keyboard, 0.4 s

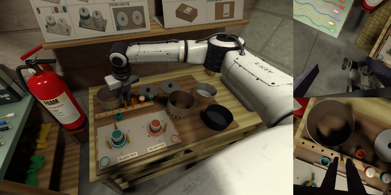R -110 453 414, -9 98 15, 85 0 52, 21. L -446 168 13, 0 100 0, 63 0 78, 128. Base. Head -26 47. Camera 1326, 0 73 68, 100 0 0

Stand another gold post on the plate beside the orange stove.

R> f20
